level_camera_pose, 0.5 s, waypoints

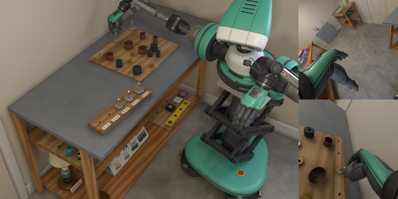R -196 1232 1992, 0 100 1, -88 1 -47, 10, tips 15 29 124, 15 64 125, 7 44 74, -10 40 66, -21 39 60. L 381 1029 1051, 0 100 0, 73 0 69, 96, tips 15 12 123, 21 -106 124, 4 -106 125, -13 -107 122, -28 -104 102. Base. Camera 1337, 0 67 74, 100 -1 0
R451808748500600501412501453010t500500500i500500500m500500500r500500500l500500500 L595757513500600500573500569096t500500500i500500500m500500500r500500500l500500500 B500500500

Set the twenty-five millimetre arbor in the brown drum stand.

R451813748500600501412500452010t500500501i500500501m499499500l500500501
